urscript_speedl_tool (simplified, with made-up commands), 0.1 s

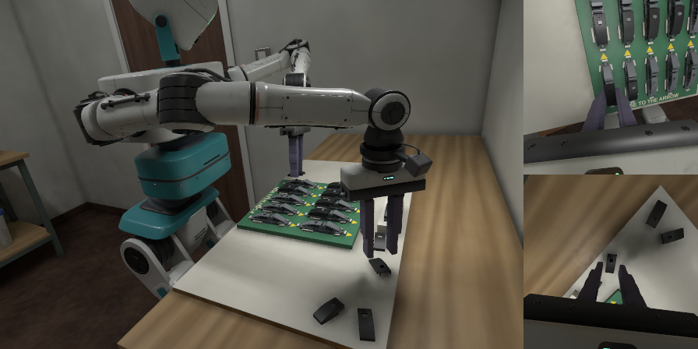R 178 365 478, 0 100 0, -100 0 -9, 33. L 64 356 873, -8 98 -16, -46 -18 -87, 20. Base. Camera 426, -5 37 93, 99 12 0

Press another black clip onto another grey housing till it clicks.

right: speedl(in_tool([-0.001, 0.002, 0.066, 0.00, 0.00, 0.00]), a=5)
right: rq_move(189)
left: speedl(in_tool([-0.027, -0.003, 0.029, 0.00, 0.00, 0.00]), a=5)
left: rq_move(254)
set_base([0.000, 0.000, 0.00])
